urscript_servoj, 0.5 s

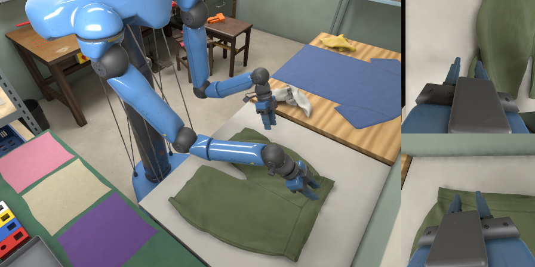R joints -15 34 71 7 -57 0, 763 -13 239, 69 28 -67, 28 -95 -11, 36. L joints 8 -2 127 13 -100 -5, 483 219 222, 44 -17 -88, -9 -99 15, 36. Torso joints 613. Base. Camera 755 -623 1047, -43 54 -72, 80 60 -3
servoj([-0.2582, 0.5848, 1.2423, 0.1138, -0.9988, -0.0020]) # right
rq_move(158) # right
servoj([0.1353, -0.0275, 2.2241, 0.2351, -1.7491, -0.0934]) # left
rq_move(157) # left
set_torso([0.613])
set_base([0.000, 0.000, 0.0000])

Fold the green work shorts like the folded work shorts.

servoj([-0.4053, 0.6593, 1.0427, -0.0352, -0.8356, 0.1390]) # right
servoj([0.0973, -0.2286, 2.3903, 0.1541, -1.7875, -0.0660]) # left
